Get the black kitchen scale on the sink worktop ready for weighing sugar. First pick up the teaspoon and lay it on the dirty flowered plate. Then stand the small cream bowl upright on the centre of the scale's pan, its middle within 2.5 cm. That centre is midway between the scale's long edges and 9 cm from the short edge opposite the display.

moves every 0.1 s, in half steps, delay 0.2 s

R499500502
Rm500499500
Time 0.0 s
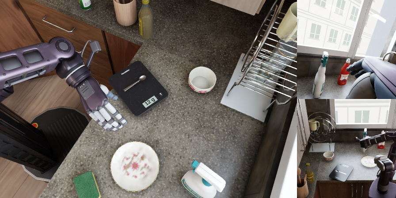C564 R482639314556582487529466411081t513490603i518589604m503590605r489590602l476588586e403588299

Ri498500500m500484499r500491501l500498501
Ri496500500m500463488r500464495l502480506
Ri496500500m501452468r502446473l505455497
Ri497500500m502463463r502455456l506448474
Rm502483472l504466460
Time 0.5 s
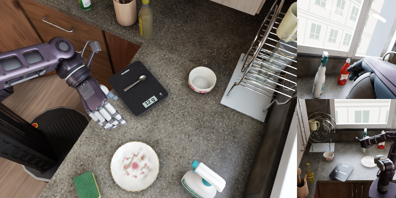C564 R482639314556582487529466410074t513490603i515589604m503563600r489567602l477577590e403588299

Rr501496480l502488467
Rm500498494l500499486
Rt500501500i500499500m500500496r500501495l500500495
R499504509502498501500t500508501i499491500
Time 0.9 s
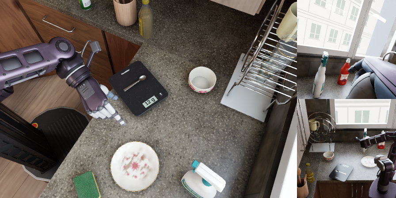C564 R482639314556582487529466410060t513489603i513589604m505536566r492533559l482532552e403588299

R501514519502496504500t500512496i500488495
R503530534504494509500t500515490i500485488
R507546548506490513500t500513487i500488488
R510560563510486515500t500510490i500490492
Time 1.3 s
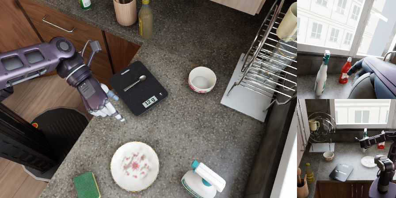C564 R482642317553584489532468411041t513502601i513575600m505537563r492534555l482532550e405588300

R511572573511484518500t501511495i501490497
R511578580512484519500t501510498i501491499
R512580583512484519500t501506499i501495500
R510578582511484518500i500496500
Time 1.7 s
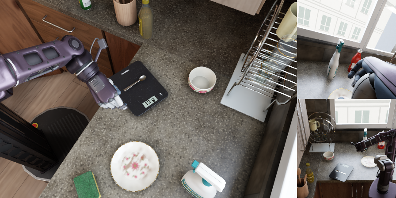C564 R484656331544590500544479413022t514515591i514562592m505537563r492534555l482532550e417591305

R510578582511486518500i500498500
R510578582508488514500
R510580582507488511500t500503500
R510580582507490508500t500502499i501497499m500500499e567548555
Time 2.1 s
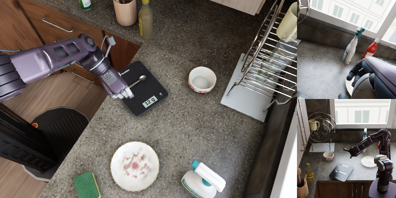C564 R486672347533594509553490416017t514518591i514558592m505537563r492534555l482532550e431596315

R509578581507492508500t500501500i500499500e565552556
R508576578508494507500t500502499i501497499l500501500e561560554
R508570574506494506500t500501500i500502500e552558553
R506558561504494505500m500500501e539550545
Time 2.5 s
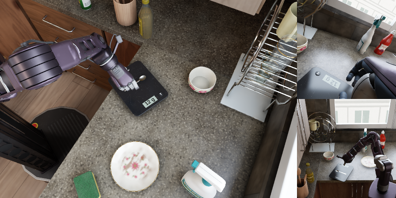C564 R488688363526595515558497419014t514520590i514557591m505537562r492534555l482532550e444606328

R503540543
R499522525502498501500
hold
R498500503
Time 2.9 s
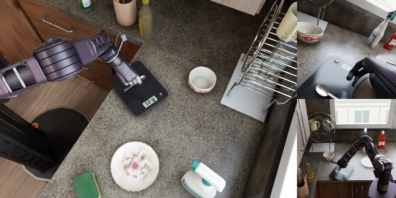C564 R489698373523596517560499420014t514521590i515559591m505537563r491534555l482533550e450613336

hold
hold
hold
hold
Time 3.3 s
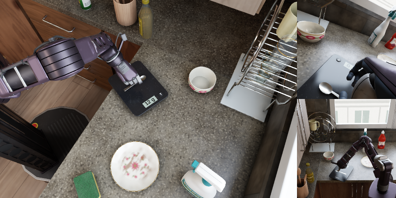C564 R489698373523596517560500420014t514521590i515559591m505537563r491534555l482533550e450613336

R497496501
R496496500
hold
hold
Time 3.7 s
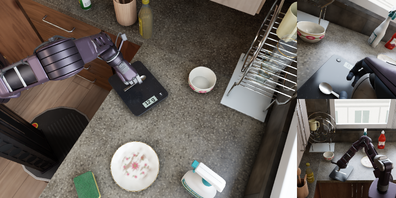C564 R489698373523596517560500420014t514521590i515559591m505537563r491534555l482533550e449613336

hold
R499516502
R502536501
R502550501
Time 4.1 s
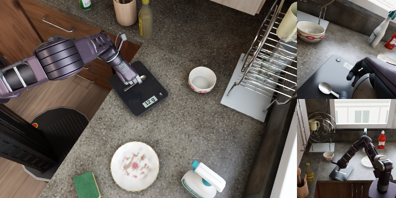C564 R489699373523596517560500420014t514521590i515559591m505537563r491534555l482533550e450613336

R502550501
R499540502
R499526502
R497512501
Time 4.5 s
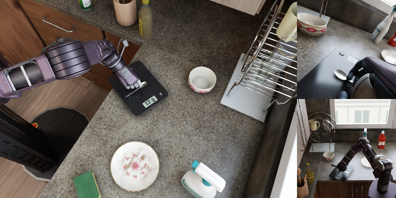C564 R490708374523596517560500420014t514521590i515559591m505537563r491534555l482533550e453619340

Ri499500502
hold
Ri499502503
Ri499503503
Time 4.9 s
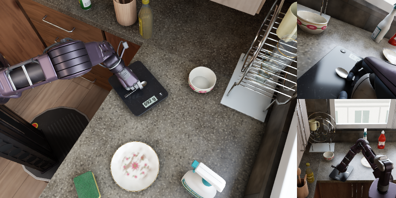C564 R489709374524596517560499420013t514521590i515557590m505537563r491534555l482533550e453620341

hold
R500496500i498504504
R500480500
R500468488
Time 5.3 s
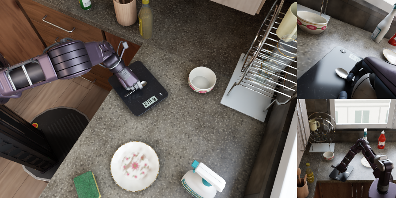C564 R489709374524596517560499420013t514521590i514557591m505537563r491534555l482533550e453619340

R501462466i500501500e489482447
R500482456i500499498e494494446
R500516468
R500536488
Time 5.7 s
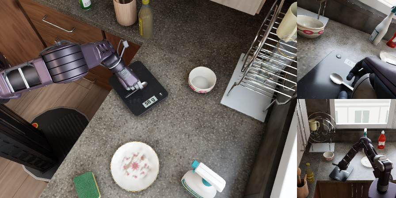C564 R490704368523596517560500420015t514521590i514560593m505537563r491534555l482533550e451617332

R500534500i500499499
R499518502
hold
R496502500
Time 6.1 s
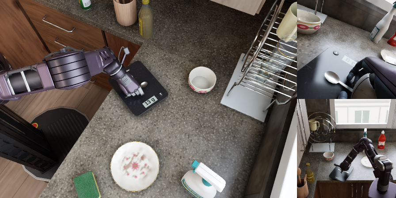C564 R490710367523596517560500420014t514521590i514559591m505537563r491534555l482533550e453620333

R497500501
hold
hold
hold
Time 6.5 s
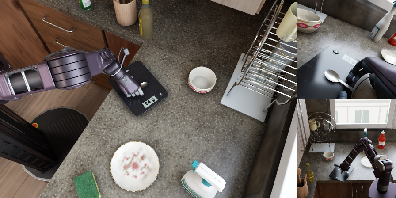C564 R490710366523596517560500420014t514521590i514558591m505537563r491534555l482533550e453620333

R497502501
R497506501
hold
Rt500499501i500500501
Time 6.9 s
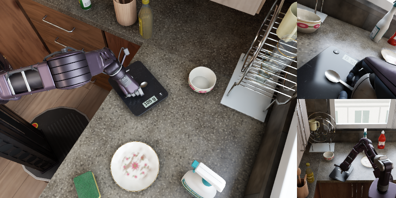C564 R490710366523596517560500420014t514521590i514558591m505537563r491534555l482533550e453620333

hold
hold
Rt500504501i500496501
hold
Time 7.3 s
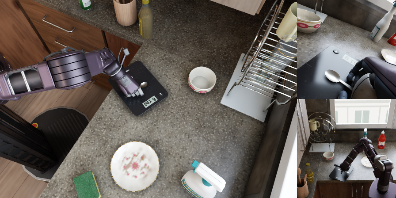C564 R490710366523596517560500420014t515521590i514558591m505537563r491534555l482533550e453620333

Ri500496501
Rt500503500i501495500
hold
Rt499498500i500495500
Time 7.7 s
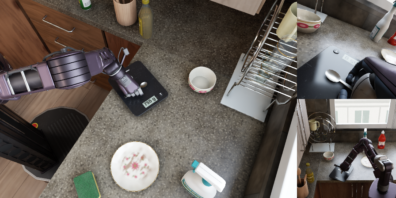C564 R490710367523596518560500420008t515524590i515553591m505537563r491534555l482533550e453620333

Ri500496501
Ri500496501
Ri500496501
Ri500496501
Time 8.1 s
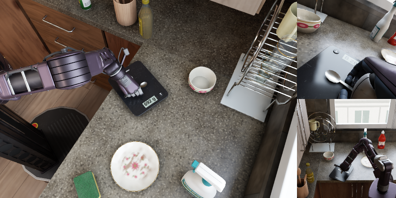C564 R490710366523596517560500420007t515523590i515549591m505537563r491534555l482533550e453620333

Ri500495500
Ri500499500
Rt500503500i501498499m500500499r500500499
Rt500506499i501496498m500500497r500500497l501500498
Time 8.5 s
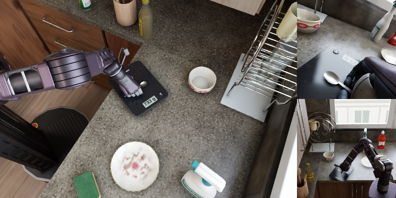C564 R490710366523596517560500420005t515523590i516544591m505537563r491534555l482533550e453620333

R497500501t500506499i501496498
R500494500t500506499i501496498m500500497
R500486500t500505499i500496498m500500497r500500498l501500498
R497480501t500503500i500497499r500500498
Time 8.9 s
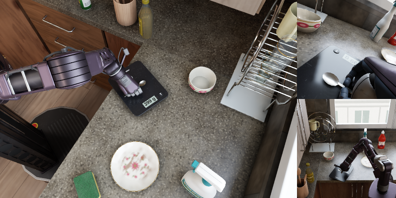C564 R490710366523596517560500420000t515527589i517542590m505537560r492534553l482533548e453620333

R496472500t500501500i499498500m500500497r500500498l500500498
R497462501i500499500r500501498
R497456501l500501499
R499456502t500504499i500498499
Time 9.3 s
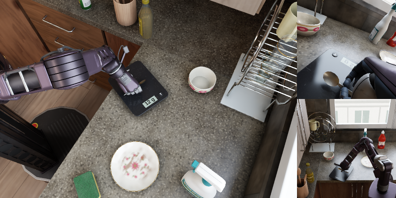C564 R490706366523596517560500420000t515528590i516541590m505537557r492534551l482533546e452618332

R499468502
R497484501
hold
hold
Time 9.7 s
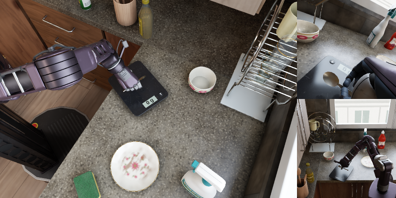C564 R490699366523596517560500420000t515528591i516541591m506537556r492535550l482534545e449613330

hold
R498498483
R499498462500502500500
R498496432500506500500
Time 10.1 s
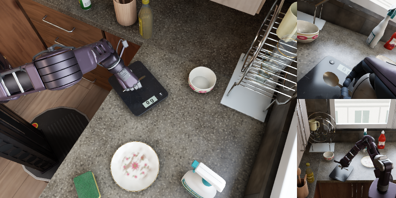C564 R490699365523596517560500420000t515528591i516541591m506537556r492535550l482534545e449613329

R496496410500510500500
R496496394501512498500e471498414
R498496388500512500500t501504498m500500501r500500501e463492421
R498496383498512499500t501505498i501497499e457496418
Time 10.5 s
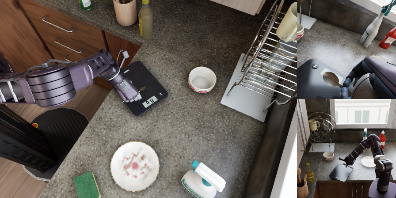C564 R490698349524596517556500417000t515528591i516541591m506537556r492535550l482534545e445613314

R496496382498512499500t501505497m500500499r500500499e452504415
R497496385498512499500t501506497i501496498r500501498l500500499
R497496385498512499500i500495497m500500498l500500498
R497494385498512499500t501507496m500500498r500501498
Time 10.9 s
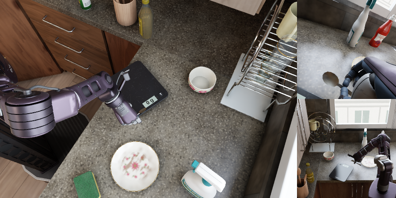C564 R490698325526596515549500413000t515528591i517541591m506537556r492535549l482534545e436614297

R498494383498512499500e452484463
R500498384497512501500t501508496m500501498l500501499
R500504392497512501500
R499528418
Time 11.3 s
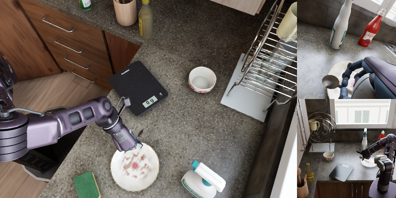C564 R490697302527596513542500409000t515528591i519540591m506537554r492536548l482534543e426611288

R499550446498506499500
R500558477
R501548494t501506497i498497499
R499536502t501504497i498498499m500500501l500499501
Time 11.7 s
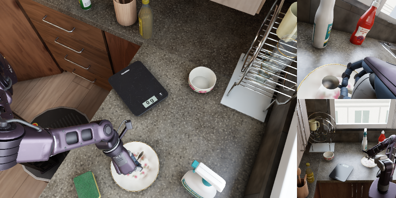C564 R490705289527596511538500408000t515528591i519540591m506538553r492536548l482535543e426617285

R499526502i498498499m500499503r500499501
R499514502r500499502l501499502
R499504502t501504498m500499503
hold
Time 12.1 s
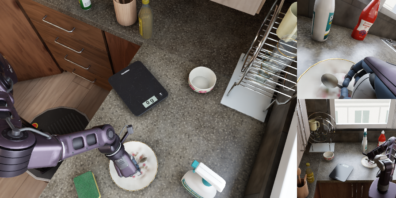C564 R490711289527596511538500408000t514528591i517541591m506537554r492535548l482534544e428621283

hold
hold
hold
R501500503
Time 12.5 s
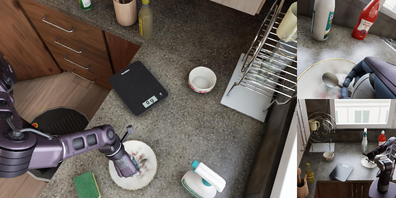C564 R490711289527596511538500408000t515528591i517541591m506537557r492535550l482534545e428622283

hold
hold
hold
Rt501502499i500499500
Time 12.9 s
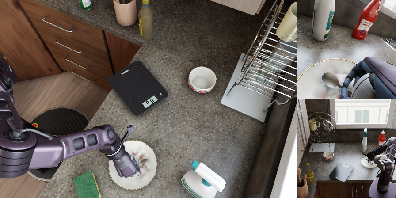C564 R490712289527596511538500408000t515528591i517541591m506537557r492535550l482534545e428622283

Rt499500500i500499500
Rt500498500i500502501
Rt500495500i500504500
Rt500490499i499515500m500500502r500500501l500500501
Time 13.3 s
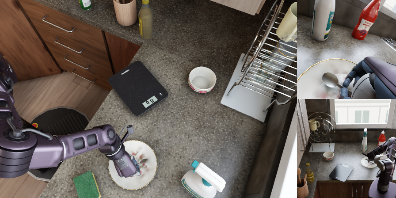C564 R490712289527596511538500408000t514527591i516541591m506537557r492535550l482534545e428622283

Rt500494501i498513500m500500503r500499502l500499502
Rt500501500m500500504r500498503l500498502
Rt500504500m500500504r500498503l500498503
hold
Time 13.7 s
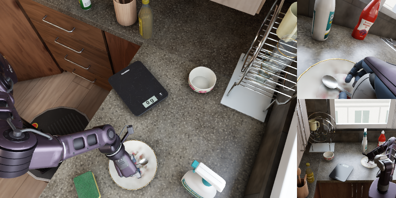C564 R490711289527596511538500408013t514520591i515555592m506536559r492534551l482533547e428622283

Rr500500502
Rl500501501
hold
Rr500501501
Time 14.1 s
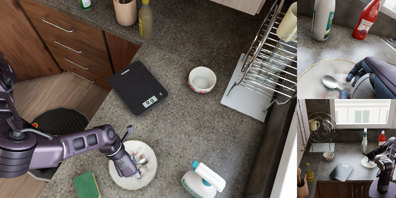C564 R490711289527596511538500408010t514523590i515555592m506536562r492533554l482532549e428622283

R499496502l500500501
R498482503
R500464504
R506444510504496498500
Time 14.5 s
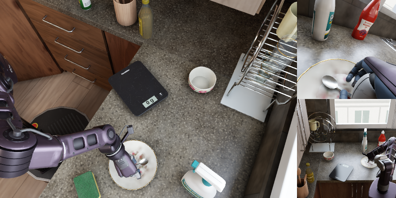C564 R490710289527596511538500408010t514524590i515555592m506536562r492534555l482532550e428621283

R517438519507492495500
R534464533514484492500
R548500544519476488500
R559524550521472487500
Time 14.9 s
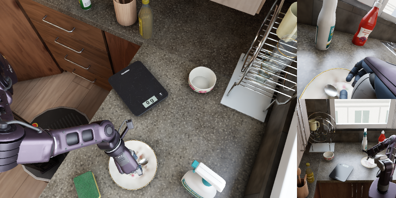C564 R493701292529594515541502409010t514524590i515555592m506536562r492534555l482532550e425615285

R561530554522472485500
R558528559523472483500
R556522562522470482500
R556516567518468480500
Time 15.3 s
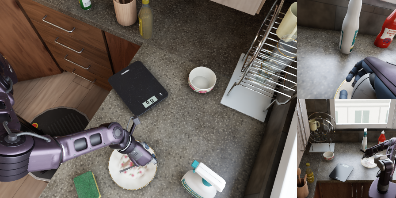C564 R506705304533587537560511421010t514524590i515555592m506536562r492534555l482532550e428626281

R556508571514468480500
R555500578512470479500
R553494581509470477500
R549486584508470474500
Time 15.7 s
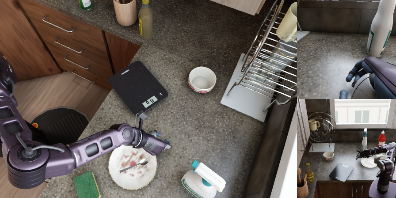C564 R517707318533578553577510437010t514524590i515555592m506536562r492534555l482532550e431642279

R547480583504470472500
R543472585502470473500
R541470588500470472500
R540468590500472472500
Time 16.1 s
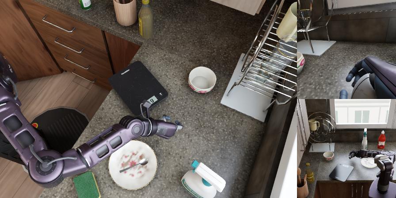C564 R527703335534570563589498455010t514524590i515555592m506536562r492534555l482532550e434666282

R542466591500472472500
R541466588499472474500
R539468585499472474500
R533472575500476477500
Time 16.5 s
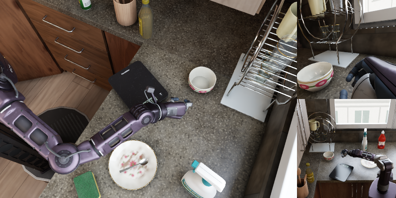C564 R534697351533565569594483471010t514524590i515555592m506536562r492534555l482532550e439675291

R527476562500480479500
R519482543501486487500
R512488528501490491500
R504492516
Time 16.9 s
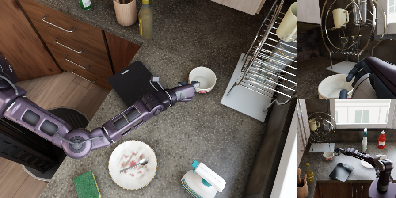C564 R541692366530560574594468487010t514524590i515555592m506536562r492534555l482532550e447677304

hold
hold
hold
hold
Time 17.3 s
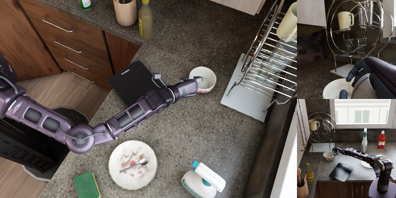C564 R542691368530559575594466490010t514524590i515555592m506536562r492534555l482532550e448677306

R496498500
R494498499
hold
hold
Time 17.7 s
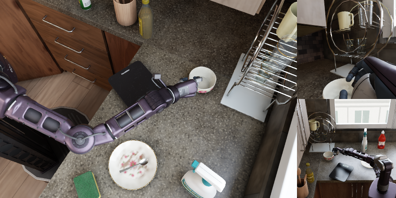C564 R542691368530559575594466490010t514524590i515555592m506536562r492534555l482532550e448677306

hold
hold
Rt500498504i500504505m499500504
Rt500489511i500514512m499502518
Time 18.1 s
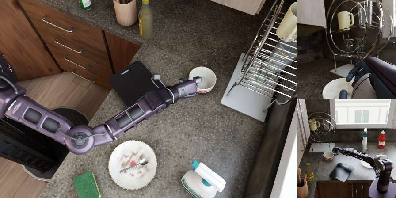C564 R542691368530559575594466489010t514524590i515555592m506536562r492534555l482532550e448677305

Rt501478514i502526513m499519536
Rt500471509i503526507m500547538
Rt499477503i505519501m501546525
Rt498487499i504508499m501532509
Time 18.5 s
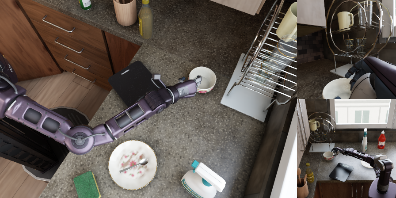C564 R542691368530559575594466489050t515504604i516580606m504552597r492534555l482532550e448677305

Rt498494499i503504499m501517500
hold
Rm500505499
hold
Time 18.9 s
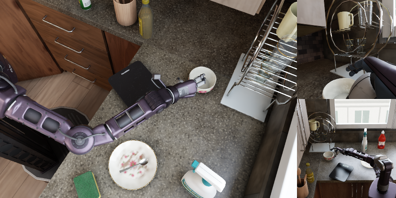C564 R542691368530559575594466489081t513490603i520589604m505588606r492534555l482532550e448677305

R496504502t500507501i500489501m500492500
R495516504t500516501i500484501m500488500
R497530505i500485501m500488500
R499538509t500512500i500495500m500488500
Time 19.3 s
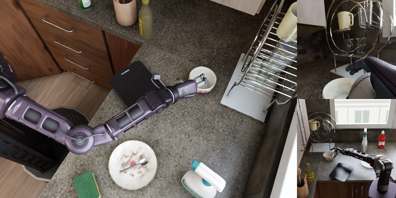C564 R542691368530559575594466489078t513493604i520583605m505586605r492534555l482532550e448677305

R501540510t500505500i500496500m500495500
R501534510i500497500m500495500
R499530509t500504500i500498500m500499500
R499526509t500501500i500499500m500499500
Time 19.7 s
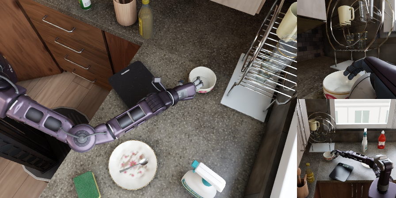C564 R542699369530559575594466489053t513507605i520573605m505573605r492534555l482532550e448679308

R499522506m500498500
R498510503t500499500
hold
hold
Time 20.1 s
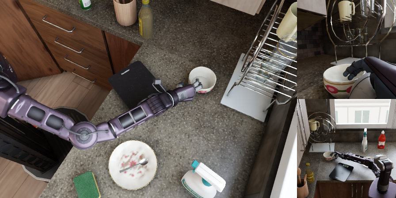C564 R543704370530559575594466490050t513509605i520571605m505571605r492534555l482532550e448681310

Rt500502500i500498500m500498500
Rt500505500i500495500m500495500
Ri500495500m500495500
Rt500504500i500495500m500495500
